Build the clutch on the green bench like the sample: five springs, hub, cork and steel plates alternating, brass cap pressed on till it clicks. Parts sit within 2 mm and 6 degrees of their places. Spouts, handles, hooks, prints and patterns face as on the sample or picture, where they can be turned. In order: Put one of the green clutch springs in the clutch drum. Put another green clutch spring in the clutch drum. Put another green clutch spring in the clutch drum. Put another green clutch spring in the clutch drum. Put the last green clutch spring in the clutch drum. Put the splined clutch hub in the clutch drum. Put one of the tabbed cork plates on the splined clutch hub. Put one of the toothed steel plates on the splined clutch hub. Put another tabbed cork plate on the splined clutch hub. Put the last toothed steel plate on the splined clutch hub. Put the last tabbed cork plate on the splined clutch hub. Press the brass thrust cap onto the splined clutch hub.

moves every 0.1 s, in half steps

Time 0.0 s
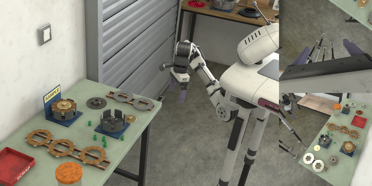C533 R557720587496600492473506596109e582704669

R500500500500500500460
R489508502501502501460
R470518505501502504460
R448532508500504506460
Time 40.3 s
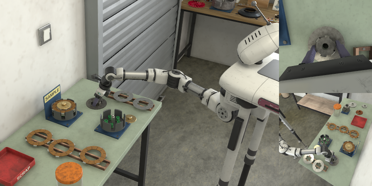C533 R454796678463592512532500595064e566747673

R510430484501496501500
R522412465501494501500
R533420447500492500500
R543440430499490499500
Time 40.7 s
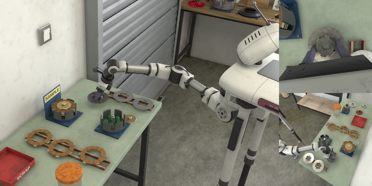C533 R459781672463592512529500596064e569740675

R547456421499488501500
R550464418499486501500
R553470415499486499500
R554474413499488499500
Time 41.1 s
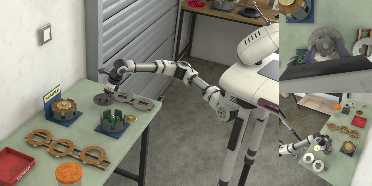C533 R469773654462592507519500598064e576736679

R554476413500488500500
R552476414499486501500
R552478417499486501500e507494505
R550482421500488500500
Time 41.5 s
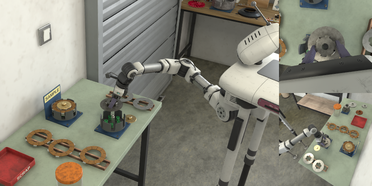C533 R479769638461592504511500599064e579733681

R539492436500490500500
R528500454500492500500
R516502475
hold
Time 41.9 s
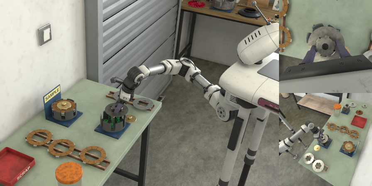C533 R487769626461592502504500600064e579732681

hold
R500496500
R499498499
R485504492
R473510484
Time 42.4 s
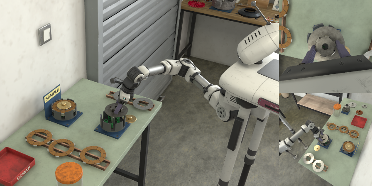C533 R486769625461592502504500600064e577732680

R477516486
R488520492
R496520498499500501500
R499520499
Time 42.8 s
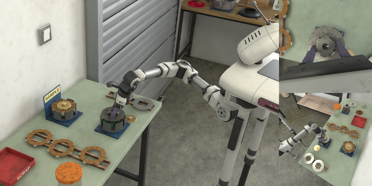C533 R482774623461592501504500600064e574735678

R500522500
R501522499
R503522500
R500524500
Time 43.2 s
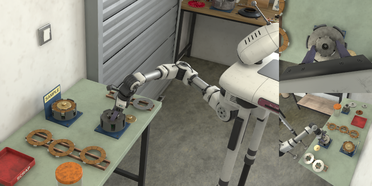C533 R482779623461592501504500600064e575737679

R500520500
R500514500500500500510
R500506500500500500509
hold
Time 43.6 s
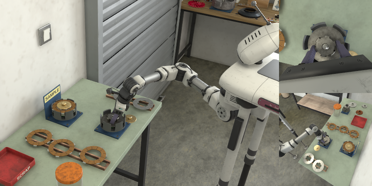C533 R482783623461592501504501600072e574739679

hold
hold
hold
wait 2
R500486500
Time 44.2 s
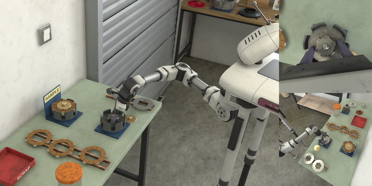C533 R482783623461592501504501600073e574739679

R500470500
R500454500
R500446500
R500450500
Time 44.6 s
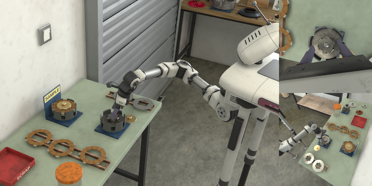C533 R482773623461592501504501600073e575734678

R500464500
R500482500
hold
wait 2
B500501500
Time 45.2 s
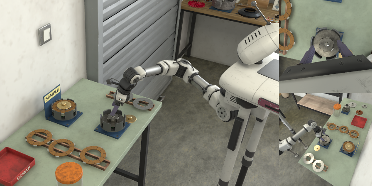C533 R482769623461592501504501600073e574732678

B500503500
B501507500
B502512500
B502516500
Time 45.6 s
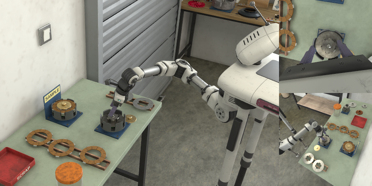C533 R480769621461592501504501600073e572732676

B503519500
B503522500
B504526500
B504529500
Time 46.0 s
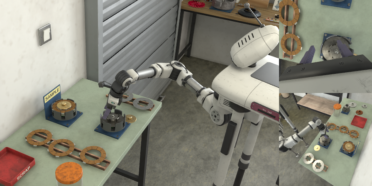C533 R471769614461592501504501600073e565732670

B504532501
B504534501
B505536500
B506538500
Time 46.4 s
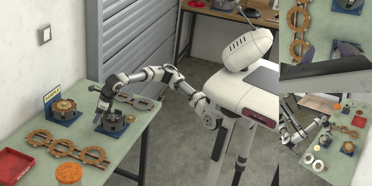C533 R460769603461592501504501600073e554732660

B506541500
B506542500
B506543500
B506544501
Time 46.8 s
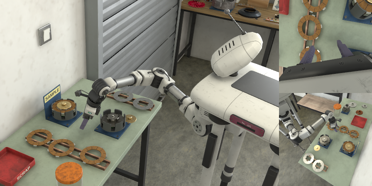C533 R447769593461592501504501600073e539732648

B506544501
B506544500
B506544500
B506544500
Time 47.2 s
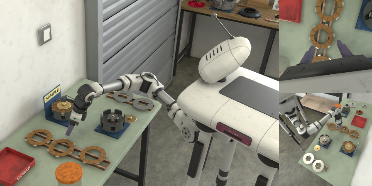C533 R430769578461592501504501600073e524732635

B505542501
B505541500
B505539500
B506538500
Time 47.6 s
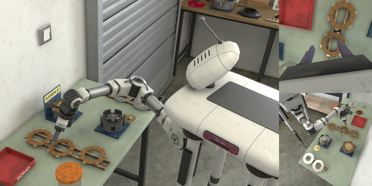C533 R419769568461592501504501600073e511732623

B505535501
B505533500
B504530500
B504527500
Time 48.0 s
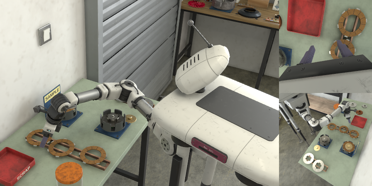C533 R406769557461592501504501600073e499732613

B503523501
B502520500
B502516500
B502513500
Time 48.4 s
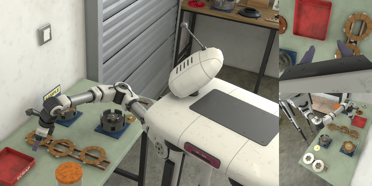C533 R400769551461592501504501600073e492732607

B502509500
B501505500
hold
hold
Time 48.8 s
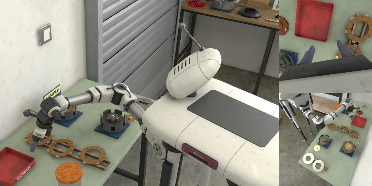C533 R398769550461592501504501600073e490732606

hold
hold
R495506515498504494460
R491510532497508487460
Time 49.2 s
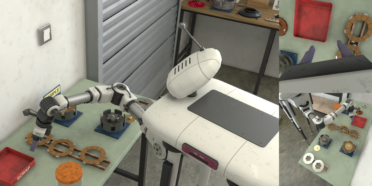C533 R398770552464593500506502600073e490732606

R486516550496514480460
R483520563494518476461
R480524571494520476500
R479524572496520474500
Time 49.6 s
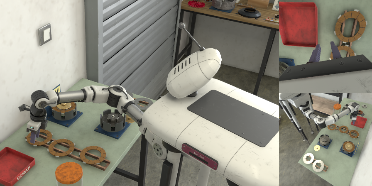C533 R394774566481598500519504598033e487734603

R480524571497522473500
R480522565499520474500
R485522553498516480500
R491522535499510487500
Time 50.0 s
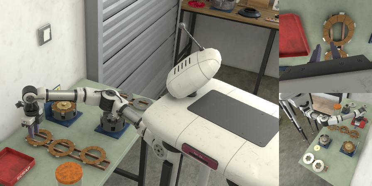C533 R390779579499600499533501594030e479735596

R495514518
R498504507501502499500
R500500500
hold
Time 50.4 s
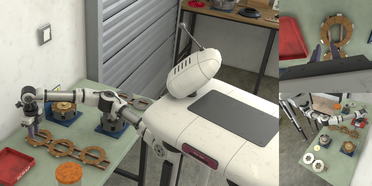C533 R389781580500600500534500594030e478736594

hold
R494508502500508500500
R487516503500518500500
R480528504500526500500
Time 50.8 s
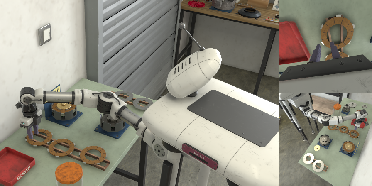C533 R388783581500600500542500591030e477737593

R478538506500530500500
R481548506501526501500
R487550503501518501500
R491538502500510500500
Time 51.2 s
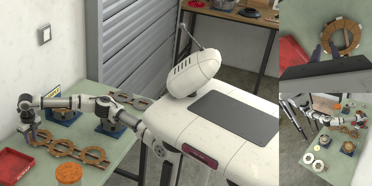C533 R384793582500600500557500582030e474741591

R497522500
hold
R500502500
R500502500500500500469
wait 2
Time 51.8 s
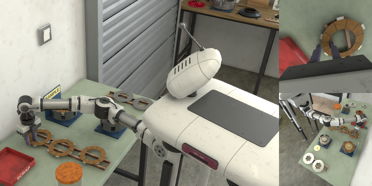C533 R384795582500600500558500582030e474743590

hold
hold
hold
hold
hold
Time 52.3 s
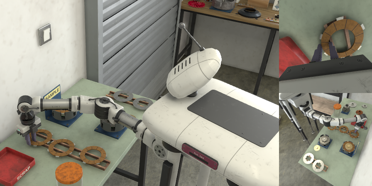C533 R384795582500600500558500582022e474743590

R501478501
R507454502
R533438511500498500500
R561438518
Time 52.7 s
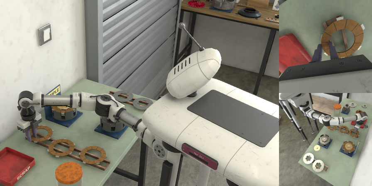C533 R385788582500600500557500582022e476738593

R583450525500496500500
R596464527499494499500
R603478529499494499500
R606484529499496499500e591500567
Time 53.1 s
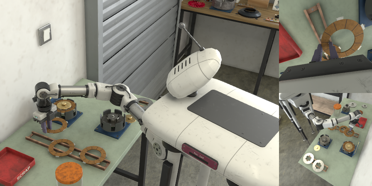C533 R406778588500600500554500584022e494734609

R604488531500496497500
R604488531500494497500
R605488528500494500500e604480542
R606488529500494500500e606468532
